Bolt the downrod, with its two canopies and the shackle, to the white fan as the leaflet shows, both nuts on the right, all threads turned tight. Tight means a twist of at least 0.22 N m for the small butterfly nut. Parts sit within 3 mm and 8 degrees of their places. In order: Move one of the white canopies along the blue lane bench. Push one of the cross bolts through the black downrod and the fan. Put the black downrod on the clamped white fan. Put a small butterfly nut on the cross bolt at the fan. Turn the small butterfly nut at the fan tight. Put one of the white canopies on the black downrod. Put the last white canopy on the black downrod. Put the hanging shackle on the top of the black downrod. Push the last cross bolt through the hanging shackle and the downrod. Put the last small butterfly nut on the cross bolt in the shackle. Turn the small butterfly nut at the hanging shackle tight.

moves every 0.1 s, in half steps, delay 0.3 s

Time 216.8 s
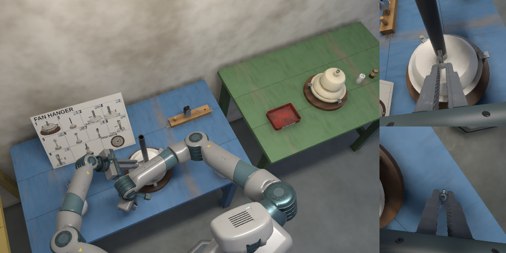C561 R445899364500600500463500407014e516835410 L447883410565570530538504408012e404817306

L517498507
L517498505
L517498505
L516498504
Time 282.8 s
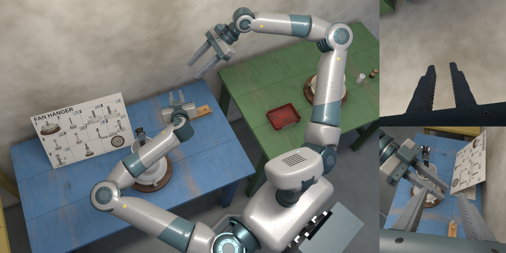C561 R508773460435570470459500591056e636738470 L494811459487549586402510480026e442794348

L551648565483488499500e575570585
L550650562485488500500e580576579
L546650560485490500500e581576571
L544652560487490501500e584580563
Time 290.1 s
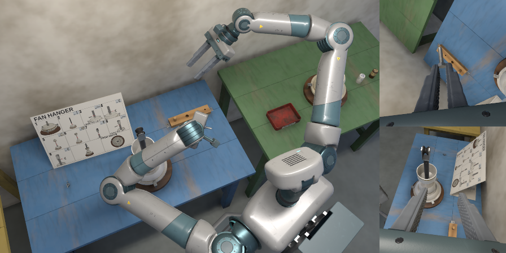C561 R508773459435570470459500591056e636737470 L519804416519581555469558425012e442796349

L500492494
hold
hold
hold
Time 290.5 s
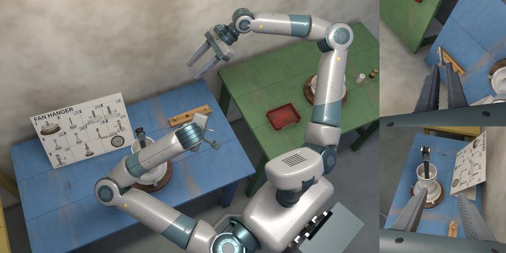C561 R508773459435570470459500591056e636737470 L519798412520582554471558424012e441790347

B501504500
B502512500
B504521500
B505530500
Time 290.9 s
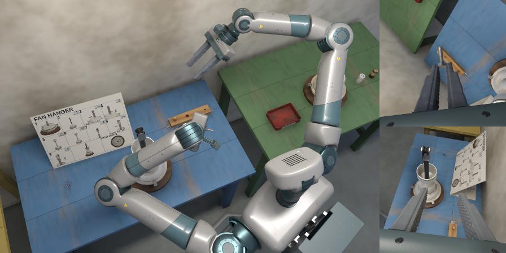C561 R508773459435570470459500591056e635737469 L519798412520582554471558424012e441790347

B507538500
B508546499
B510552499
B511558499
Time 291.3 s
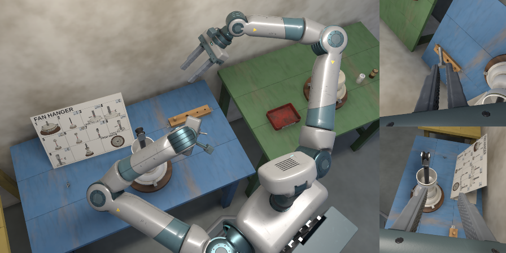C561 R498773453435570470459500591056e625737463 L509798405520582554471558424012e431790340

B512563499
B512568499
B512571500
B513573500
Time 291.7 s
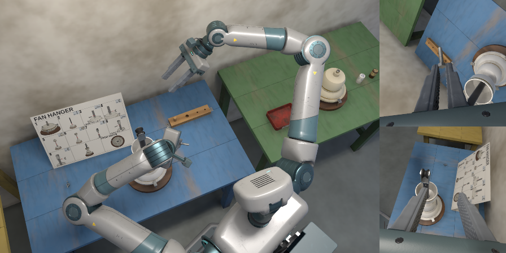C561 R479773440435570470459500591056e606737450 L490798393520582554470558424012e412790328

B513573500
B513573499
B513572499
B513570499
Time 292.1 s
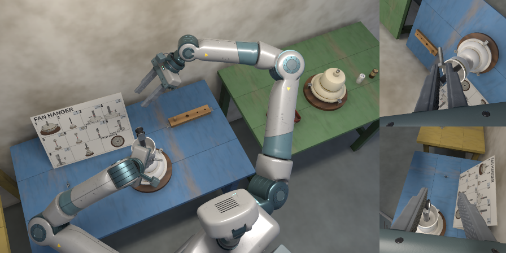C561 R454773423435570471459500591056e582737433 L465798376521582554470558424012e387790311

B512566500
B511561500
B510555500
B509549499
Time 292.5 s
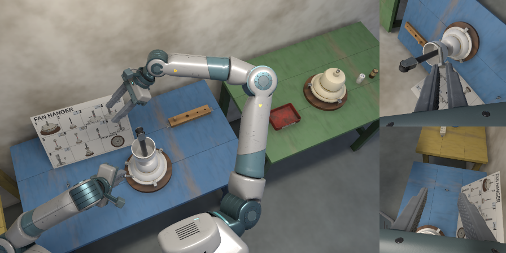C561 R429773408435570471459500591056e558737417 L440798360521582554470558424012e363790296

B508542499
B506534500
B505526500
B503517500
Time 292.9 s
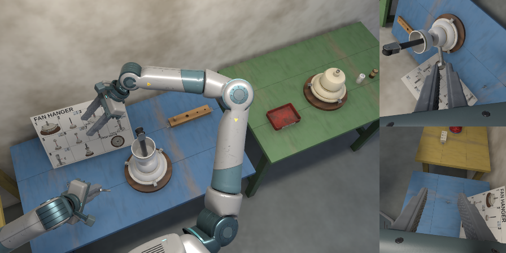C561 R412773396435570471459500591056e540737406 L423798348521582554470558424012e345790285

B502508500
hold
hold
hold
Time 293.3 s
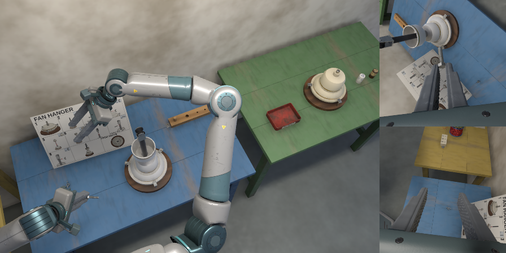C561 R405773392435570471459500591056e533737401 L416798344521582554470558424012e338790280

hold
hold
hold
hold
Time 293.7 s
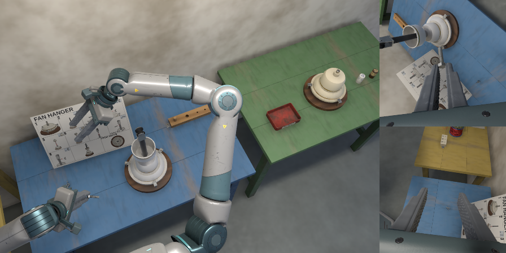C561 R406773393435570471459500591056e534737402 L417798345521582554470558424012e339790280

hold
R486522492510492498500
R469548487519484495494
R443586481532472492500
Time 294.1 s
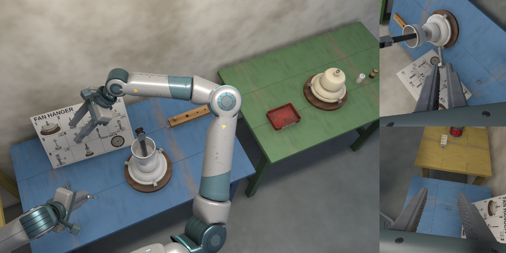C561 R406773392435570471459500591056e533737402 L417798345521582554470558424012e338790280

R426614480540462488492e385502506
R417634481545456486500
R416644484546452484495
R420648490546450484500
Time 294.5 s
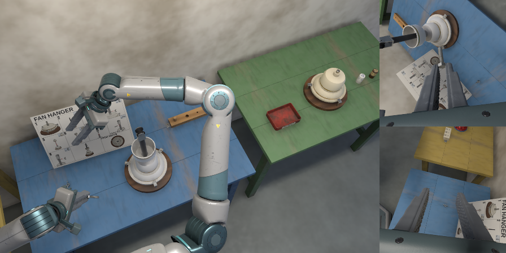C561 R399784390441576473448490585044e523737403 L417798345521582554470558424012e338790280

R424648495542450483495e353540495
R428650501539450484500e355548489
R432652502536450482500e356558486
R438656504533450483500e362570484
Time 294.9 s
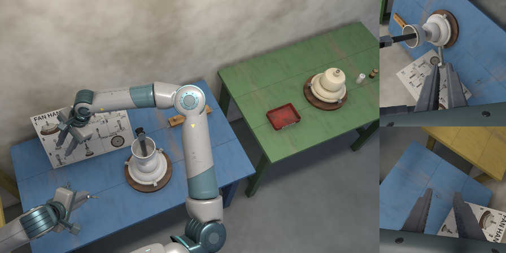C561 R385808389456587479426478563034e501741403 L416798344521582554470558424012e338790280

R441658506531452483500
R447660508528452484500
R451660508527454483500
R458660508523454481500e384602467
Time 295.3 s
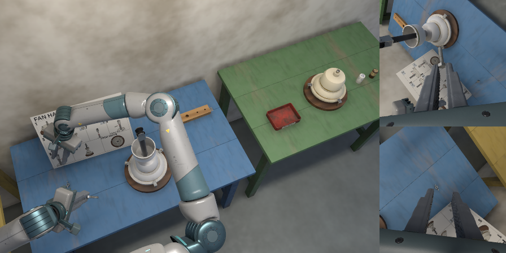C561 R375833390470594485410477536034e479750401 L416798344521582554470558424012e339790280

R462662508520456482500
R468662510518456482500
R470666509516458483500
R475666509516460483500
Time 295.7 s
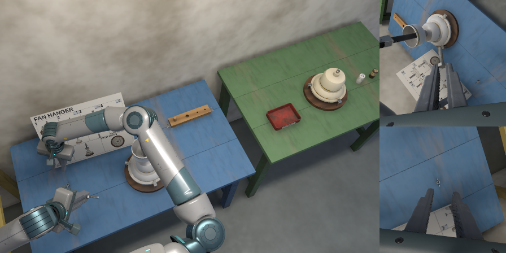C561 R367859392483598491402484508034e460766396 L416798344521582554470558424012e339790280

R480662507513462484500
R485642505512468486500
R490614504509474489500
R495570502
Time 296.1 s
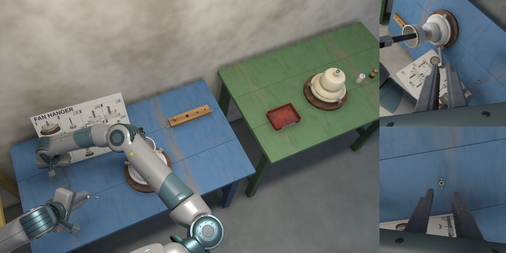C561 R362885393495600496401494485034e446787389 L416798344521582554470558424012e338790280

R499534502503492497500
hold
hold
R504498500502500501500
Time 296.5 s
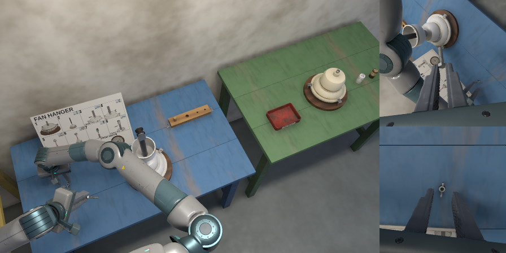C561 R360900394500600499404500473034e439800381 L416798344521582554470558424012e338790280

hold
hold
hold
R503506499
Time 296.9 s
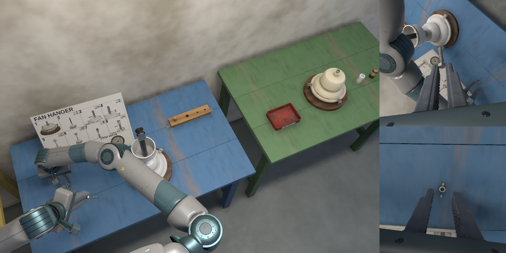C561 R361901394500600500404500473034e439800381 L416798344521582554470558424012e338790280

R503516499
R503532499
R503544499
R503548499
R503546499
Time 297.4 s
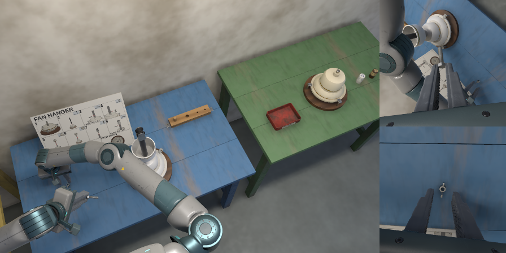C561 R361902394500600500404500473034e438802381 L416798344521582554470558424012e338790280

R503538499
R503528499
R503516499
hold
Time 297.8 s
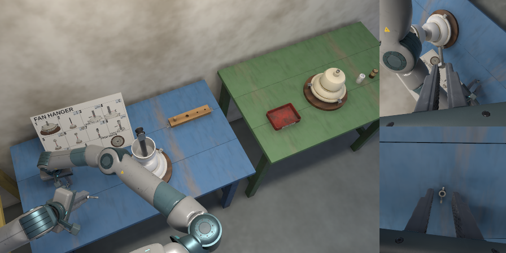C561 R360910394500600500404500473034e437808378 L416798344521582554470558424012e338790280

hold
hold
R504498500500498500466
hold
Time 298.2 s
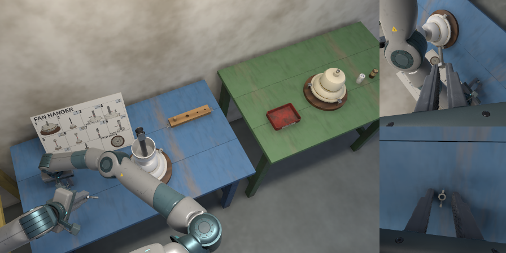C561 R360913394500600500404500473034e437810377 L416798344521582554470558424012e338790280

hold
R503498497
R503496497
R503484497
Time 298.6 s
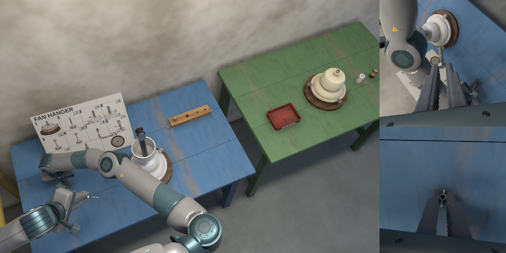C561 R361913394500600500404500472013e437810377 L416798344521582554470558424012e338790280

R503466499
R503446499e502462510
R503432499e504446510
R504432500e504450510
R504440500
